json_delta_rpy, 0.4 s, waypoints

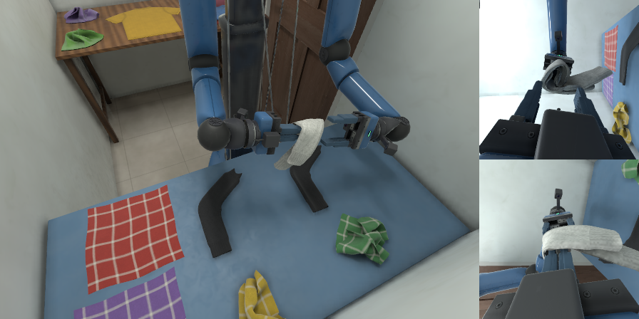R 394 -65 1012, 16 97 -18, 31 -22 -92, 6. L 408 28 994, -17 -97 16, 31 -21 -93, 57. Base. Camera 718 -380 1444, -55 25 -79, 39 92 2

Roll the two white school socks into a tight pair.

{"right": {"position": {"x": -0.1, "y": -0.3, "z": 1.0}, "rotation": {"roll": 0.5, "pitch": 0.2, "yaw": 0.0}, "grip": 0.04}, "left": {"position": {"x": -8.0, "y": -5.6, "z": 4.1}, "rotation": {"roll": -0.1, "pitch": -0.3, "yaw": 0.1}, "grip": 0.74}, "base": {"forward": 0.0, "left": -0.1, "turn_left": 0.0}}
